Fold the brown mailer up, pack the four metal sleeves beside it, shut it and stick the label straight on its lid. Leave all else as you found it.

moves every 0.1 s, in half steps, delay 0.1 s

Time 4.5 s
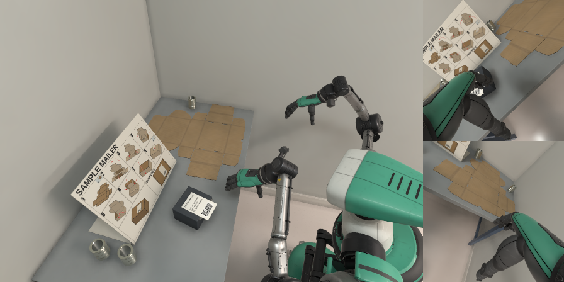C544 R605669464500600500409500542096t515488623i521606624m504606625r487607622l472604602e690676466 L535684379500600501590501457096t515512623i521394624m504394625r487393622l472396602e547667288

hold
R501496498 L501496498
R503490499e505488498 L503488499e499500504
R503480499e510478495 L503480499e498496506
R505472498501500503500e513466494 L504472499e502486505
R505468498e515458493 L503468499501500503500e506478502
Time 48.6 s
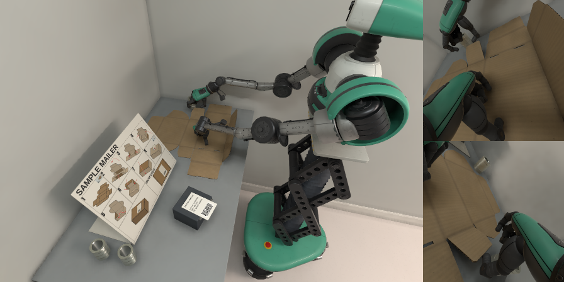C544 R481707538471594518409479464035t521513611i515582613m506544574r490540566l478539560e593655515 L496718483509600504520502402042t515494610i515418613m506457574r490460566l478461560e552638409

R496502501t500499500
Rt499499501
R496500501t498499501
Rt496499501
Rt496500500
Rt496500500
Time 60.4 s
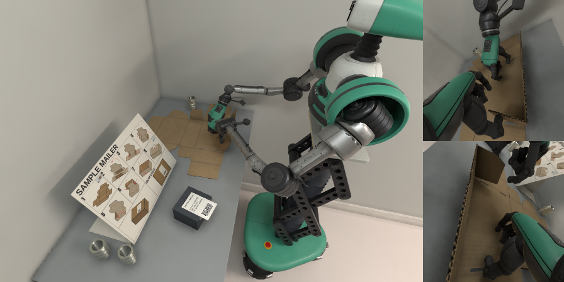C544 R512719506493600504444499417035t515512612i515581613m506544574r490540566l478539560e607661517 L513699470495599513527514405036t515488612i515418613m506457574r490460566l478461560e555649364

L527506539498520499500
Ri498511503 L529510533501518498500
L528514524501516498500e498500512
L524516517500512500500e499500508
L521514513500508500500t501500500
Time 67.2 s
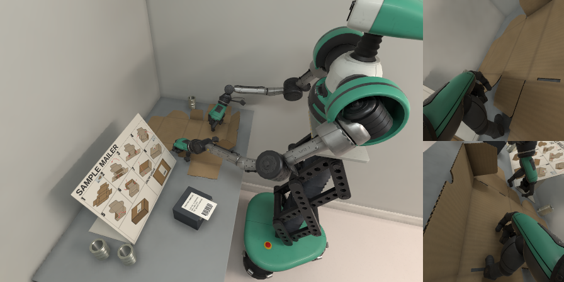C544 R512719506492600502444498417035t513513611i515581612m506544574r490540566l478539560e607661517 L466716453467594506561526425036t515488612i515418613m506457574r490460566l478461560e553649377

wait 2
L495508502t500501500
L496508507
Rt501499501 L495508509
L496508511
L496508511
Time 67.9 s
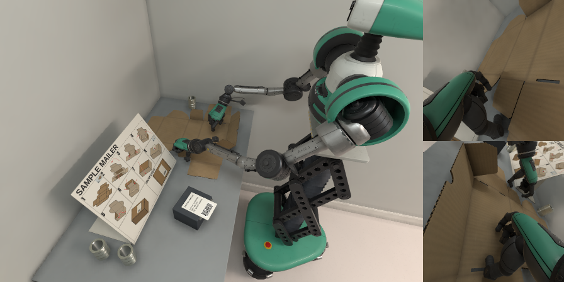C544 R512719506492600502444498417035t513513611i515581612m506544574r490540566l478539560e607661516 L466716453467594506561526425036t514488611i515418613m506457574r490460566l478461560e553649378

L496508511
L496508511t502501501
L497508514
L494506500t504500501
Lt505500501
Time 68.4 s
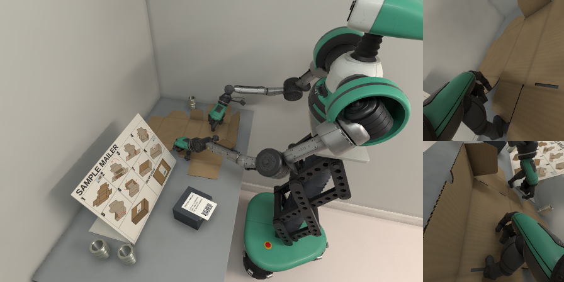C544 R512719506492600503444498417035t513513611i515581612m506544574r490540566l478539560e607661517 L466716455467594505561526425037t512489612i515418613m506457574r490460566l478461560e553649380

Lt505500501
Rt501499501
Ri498515503
Lt504500500
L496510505
Rt502498501 L496510507
L497508509
L497506509t505500500
hold
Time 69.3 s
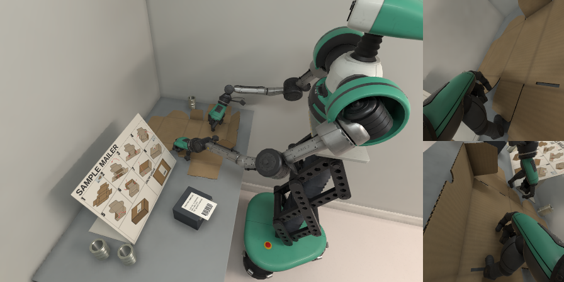C544 R512719506492600503444498417035t514513611i515581612m506544574r490540566l478539560e607661517 L466716455467594505561526425036t514488612i515418613m506457574r490460566l478461560e553649380

L497504508
L497500509
Ri498514504 L497498509t506500500
L496494511
L498492512t506499500
Rt502499501 L497488514
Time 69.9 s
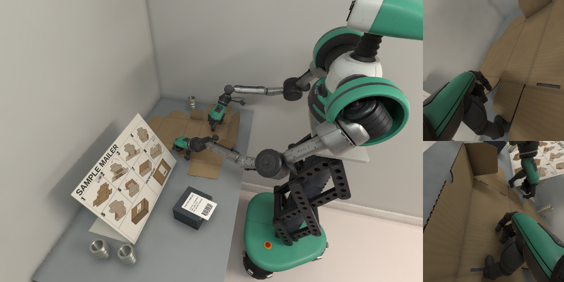C544 R512719506492600503444498417035t514512611i516581612m506544574r490540566l478539560e607661517 L466715455467594505561526425037t514489612i515418613m506457574r490460566l478461560e553649379

L499484515t506498499
L500478517
L499476521t507497498
L499476521
L498474512
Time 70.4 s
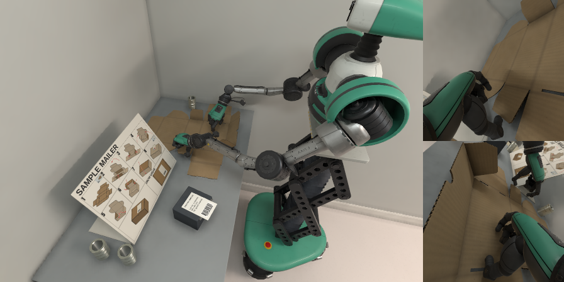C544 R512719506492600503444498417035t514512611i516581612m506544574r490540566l478539560e607661517 L466710456467594505561525425037t513489612i515418613m506457574r490460566l478461560e553649378

Ri497515504 L497476503t508497499
Ri497515503
Rt502499501 L494500500
Lt496501500
Lt494502501
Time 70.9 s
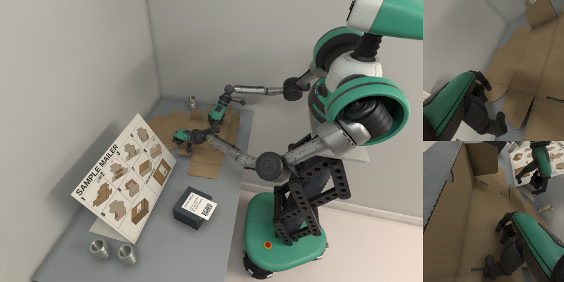C544 R512719506492600502444498417035t514513610i515582612m506544574r490540566l478539560e607661517 L467705457467594506561526425034t521486611i515418613m506457574r490460566l478461560e553649376

Ri497514504
hold
Ri497513504 L494504500
hold
hold
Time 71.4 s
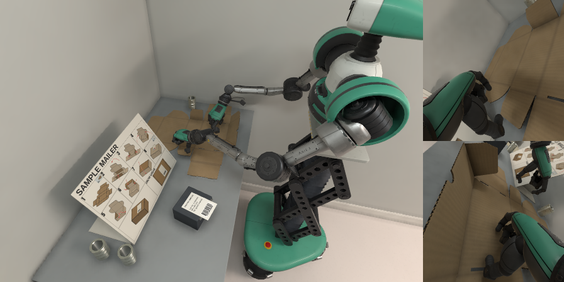C544 R512719506492600502445498417035t514513610i515582612m506544574r490540566l478539560e607661517 L466705456467594506561526425036t515488612i515418613m506457574r490460566l478461560e553649375

hold
L492526491501500498500
L489546483
L490550486501498498500
L492540497
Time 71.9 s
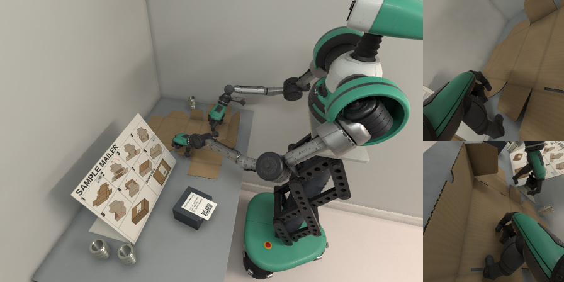C544 R512719506492600503445498417035t514513610i515581612m506544574r490540566l478539560e607661517 L466710454468594506562526426036t515488612i515418613m506457574r490460566l478461560e553649376

L496530505
L498518512
Ri498513504 L495508513
L495500513
L495490513
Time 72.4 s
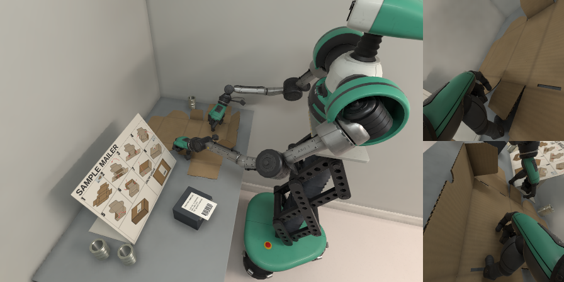C544 R512719506492600503445498417035t514513611i515581612m506544574r490540566l478539560e607661517 L466715455468594506562526426036t515489612i515418613m506457574r490460566l478461560e554650380

L497482514
L497476516
L497472522
L498468529
L500466536
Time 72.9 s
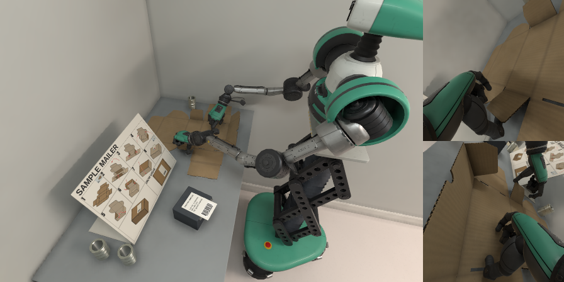C544 R512719506492600503445498417035t514513611i515581612m506544574r490540566l478539560e607661517 L467707460468594506562526426037t515489612i515418613m506457574r490460566l478461560e553649380

L502470545t501499499
L501478553
L503490558t500498499
L505500561
Ri497513504 L503508558
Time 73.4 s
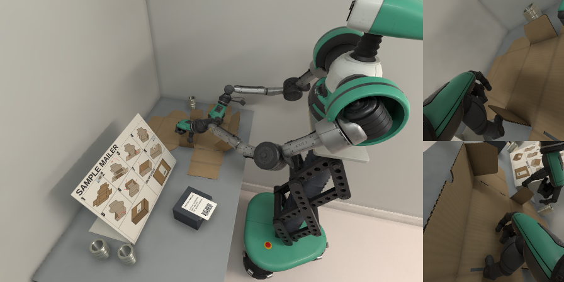C544 R512719506492600503445498417035t514513611i515581612m506544574r490540566l478539560e607661517 L469702472468595506562526426036t515488611i515418613m506457574r490460566l478461560e553648387

L504514556
L504524550t501500500e498480548
L500530542e495474547
L497534533t501500501e497474546
L497536527e502476549
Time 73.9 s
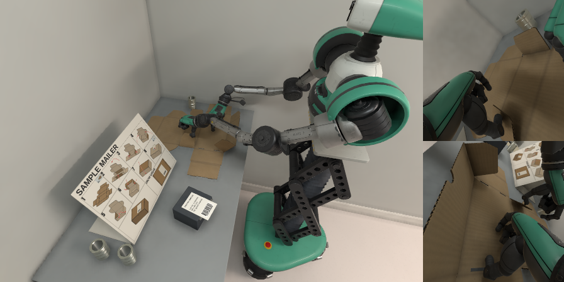C544 R512719506492600503445498417035t514513611i515581612m506544574r490540566l478539560e607661517 L471707486468595506562526426035t515488611i515418613m506457574r490460566l478461560e552642403

L498532518t501500501e507476549
Rt503499501 L495528513e509476548
L495520509e509478541
L492512504t500501500
L490492499
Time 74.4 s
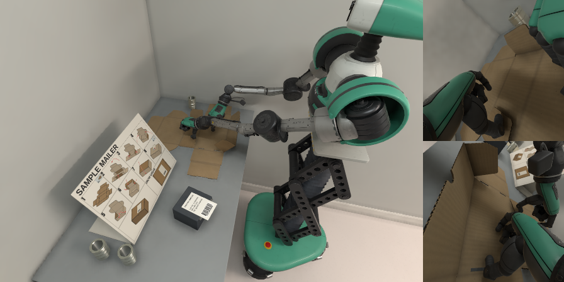C544 R512719506492600503445498417035t514513610i515581612m506544574r490540566l478539560e607661517 L472712489468595506562526426035t515488612i515418613m506457574r490460566l478461560e555636414

Ri498512504 L491480490e470510439
L493470478e462506419
L494468468e467502419
L490466461
L488472454
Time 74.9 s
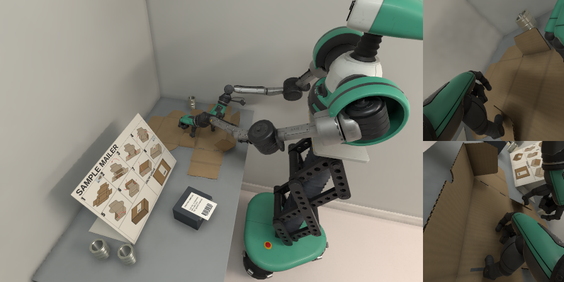C544 R512719506492600503445498417035t514513611i515581612m506544574r490540566l478539560e607661517 L471703482468594506562526426036t515488612i515418613m506457574r490460566l478461560e547638396

L485480446
L485488446
L488496466
R502536501t502500501 L491502489
hold
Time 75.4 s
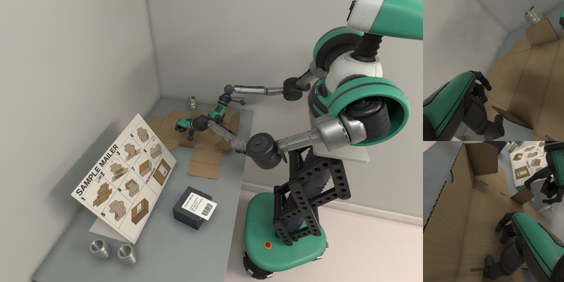C544 R512719506492600503445498417035t514512611i515581612m506544574r490540566l478539560e607661517 L469699472468594506562526426036t515489612i515418613m506457574r490460566l478461560e544638383

hold
Ri497512504
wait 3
L494504504
hold
hold
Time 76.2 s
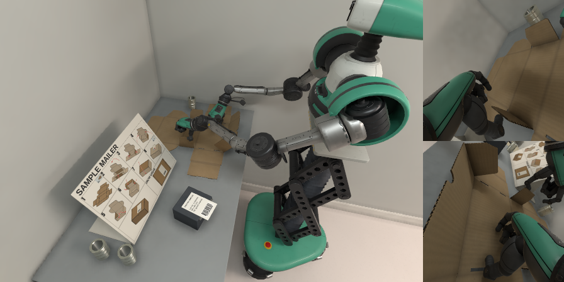C544 R512719506492600503445498417035t514513611i515581612m506544574r490540566l478539560e607661517 L469699472468595506562526426036t515489612i515418613m506457574r490460566l478461560e544638383

hold
L500490494
L506478481
L519484458501502498500
L533498435503506499500
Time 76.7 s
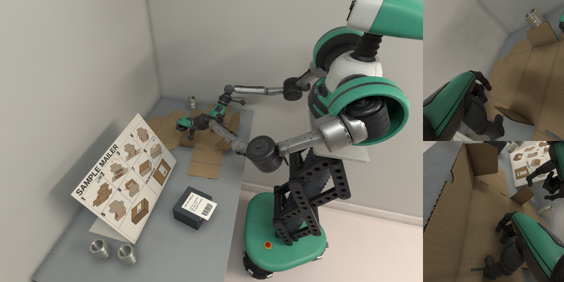C544 R512719506492600502445498417035t514513610i515581612m506544574r490540566l478539560e607661517 L471696469468594506562526426036t515489612i515418613m506457574r490460566l478461560e544637379

L542504413503508499500e519498388
L548506404503508499500e526490382
L547506400503508499500
L543508399503508499500
L534510400503506499500
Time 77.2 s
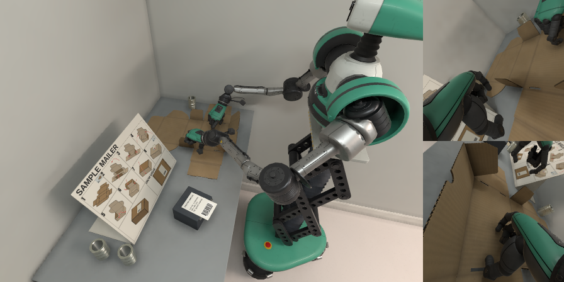C544 R512719506492600503445498417035t514513611i515581612m506544574r490540566l478539560e607661517 L484695444467594511557529423036t515489612i515418613m506457574r490460566l478461560e550637351

Ri498512504 L525520407
Rt503500501 L512548422
L504574440
L499580466
L495566490
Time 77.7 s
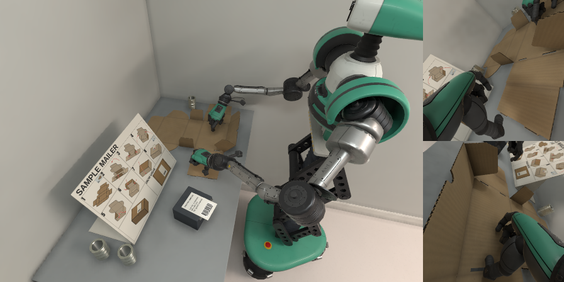C544 R512719506492600503445498417035t514513611i515581612m506544574r490540566l478539560e607661517 L489706423468594512555529422036t515489612i515418613m506457574r490460566l478461560e560635334

L493538502
L495516502
hold
hold
hold
hold
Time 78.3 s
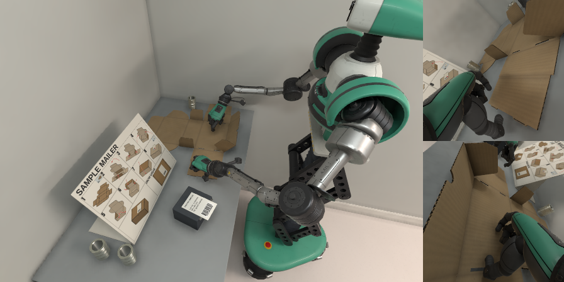C544 R512719506492600503445498417035t514513611i515581612m506544574r490540566l478539560e607661517 L489713423468594513555529422036t515489612i515418613m506457574r490460566l478461560e562639336

L495506502
L497508501501502498500
Ri497512504 L497512501
L496512501
L495512502
L495512502
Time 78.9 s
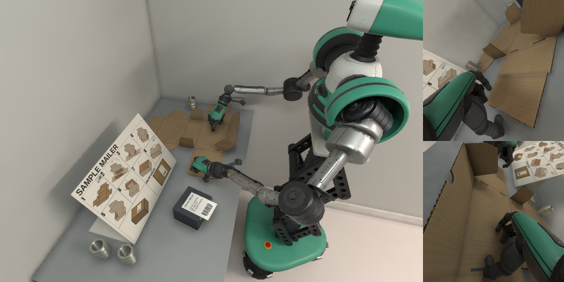C544 R512719506492600503445498417035t514513611i515581612m506544574r490540566l478539560e607661517 L490715423468594513555529422036t515489612i515418613m506457574r490460566l478461560e562639336

L495512502
L495510502
Rt502501501 L495510502
L493502502
L493502502
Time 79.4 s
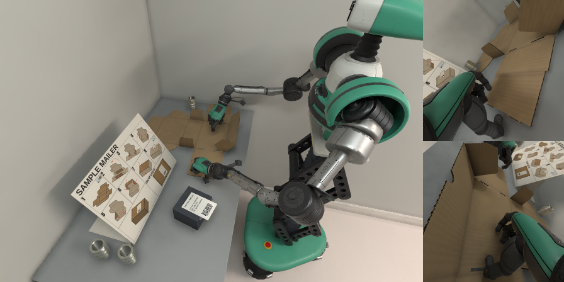C544 R512719506492600503445498417035t514513610i515581612m506544574r490540566l478539560e607661517 L490716423468594513555529422036t515488612i515418613m506457574r490460566l478461560e562640337

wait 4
L495506502
Rt503501501i498512504 L495508502
hold
hold
L494508504
L496508507
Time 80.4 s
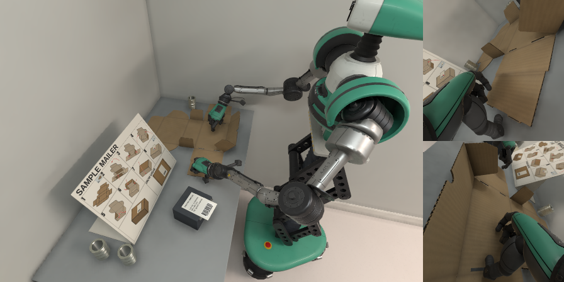C544 R512719506492600503445498417035t514513610i515581612m506544574r490540566l478539560e607661517 L490716423468594513555529422036t515488612i515418613m506457574r490460566l478461560e562640337

L496508511t501500500
Ri498511504 L495506513
L496506511
L496506511t501501501
L496506511
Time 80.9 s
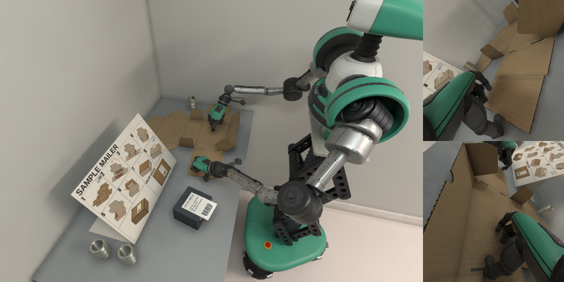C544 R512719506492600503445498417035t514513610i515581612m506544574r490540566l478539560e607661517 L490716425468594513555529421035t514488611i515418613m506457574r490460566l478461560e562641338

L497506514t502501501
L494506500
Lt504500501
Lt504500501
hold
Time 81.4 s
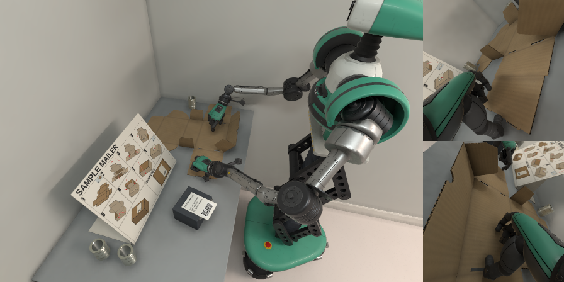C544 R512719506492600503445498417035t514513611i515581612m506544574r490540566l478539560e607661517 L490716425468594513555529421036t515488612i515418613m506457574r490460566l478461560e562641338

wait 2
L496508507
L496508511t503501501
L497508514
L497508514
L498506512
Lt506499500
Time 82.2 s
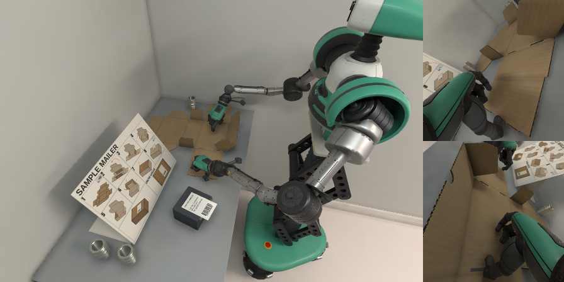C544 R512719506492600503445498417035t514513611i515581612m506544574r490540566l478539560e607661517 L490715426468594512555529421038t513490612i515418613m506457574r490460566l478461560e562641339

L496504511
L496502511t507498500
L498498512
L497496514t507497499
L497492514
L499484516t508496498
